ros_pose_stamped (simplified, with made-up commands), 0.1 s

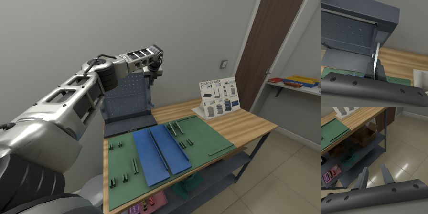R 392 -394 125, 67 32 -67, 42 -91 0, 35. L 634 494 306, 30 46 -84, 83 -55 0, 6. Base. Head 35 30. Camera 114 52 515, 71 50 -50, 57 -82 0
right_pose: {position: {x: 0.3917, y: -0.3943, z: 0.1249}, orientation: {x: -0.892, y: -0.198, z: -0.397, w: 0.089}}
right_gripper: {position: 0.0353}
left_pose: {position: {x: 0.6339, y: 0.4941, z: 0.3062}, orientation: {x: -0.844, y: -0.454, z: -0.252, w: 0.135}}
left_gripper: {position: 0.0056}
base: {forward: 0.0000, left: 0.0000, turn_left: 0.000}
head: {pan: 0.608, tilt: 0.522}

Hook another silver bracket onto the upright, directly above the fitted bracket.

right_pose: {position: {x: 0.3917, y: -0.3942, z: 0.1250}, orientation: {x: -0.892, y: -0.198, z: -0.397, w: 0.089}}
left_pose: {position: {x: 0.6345, y: 0.4951, z: 0.3031}, orientation: {x: -0.844, y: -0.454, z: -0.252, w: 0.136}}
left_gripper: {position: 0.0000}
base: {forward: 0.0000, left: 0.0000, turn_left: -0.001}
head: {pan: 0.606, tilt: 0.522}
